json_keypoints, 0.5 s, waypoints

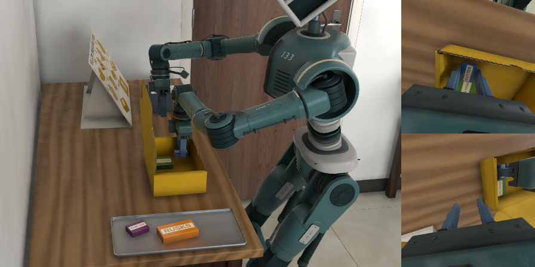R 465 -209 121, -3 30 -95, -7 95 30, 40. L 414 -57 49, 0 0 -100, -6 100 0, 33. Base. Camera 639 1604 976, -15 -88 -46, -99 15 4
{"right": {"points": [468.7, -245.0, 235.7, 467.2, -237.8, 112.2, 462.9, -180.6, 130.2]}, "left": {"points": [413.6, -56.1, 169.2, 412.1, -30.2, 49.1, 415.2, -83.0, 49.4]}, "base": [0.0, 0.0, 0.000]}

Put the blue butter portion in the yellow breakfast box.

{"right": {"points": [468.6, -244.9, 235.8, 467.1, -237.7, 112.3, 462.9, -180.5, 130.3]}, "left": {"points": [413.1, -56.4, 140.8, 411.7, -32.0, 20.6, 414.6, -82.3, 20.9]}, "base": [-0.2, -0.1, 0.000]}
